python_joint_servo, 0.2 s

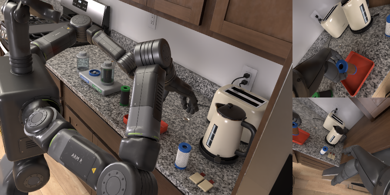R joints 121 77 -69 118 -85 104 -139, 340 -346 1271, 0 0 -100, 100 0 0, 96, tips 15 -12 123, 21 106 124, 4 106 125, -13 107 122, -28 104 102. L joints 110 22 -107 102 69 -63 74, 503 6 1053, 0 0 -100, -97 24 0, 41, tips 14 -18 124, 21 -74 125, 4 -74 126, -13 -67 121, -28 -69 109. Torso joints 335. Base. Camera -110 -849 1702, 50 70 -51, 85 -52 11
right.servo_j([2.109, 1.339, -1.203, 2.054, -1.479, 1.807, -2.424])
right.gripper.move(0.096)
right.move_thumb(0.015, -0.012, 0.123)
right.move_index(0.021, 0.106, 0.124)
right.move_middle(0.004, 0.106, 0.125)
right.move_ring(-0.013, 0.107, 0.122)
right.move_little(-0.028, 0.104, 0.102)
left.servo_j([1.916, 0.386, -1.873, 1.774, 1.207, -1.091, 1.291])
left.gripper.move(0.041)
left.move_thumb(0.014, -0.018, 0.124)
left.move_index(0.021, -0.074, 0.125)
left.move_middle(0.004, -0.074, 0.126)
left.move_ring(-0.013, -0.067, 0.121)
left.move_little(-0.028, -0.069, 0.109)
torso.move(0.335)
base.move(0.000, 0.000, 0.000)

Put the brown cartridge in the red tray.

right.servo_j([2.109, 1.338, -1.203, 2.054, -1.479, 1.807, -2.423])
left.servo_j([1.883, 0.381, -1.897, 1.780, 1.158, -1.072, 1.324])
left.gripper.move(0.027)
left.move_thumb(0.016, -0.041, 0.119)
left.move_index(0.020, -0.061, 0.122)
left.move_middle(0.004, -0.064, 0.123)
left.move_ring(-0.013, -0.067, 0.122)
left.move_little(-0.027, -0.069, 0.109)
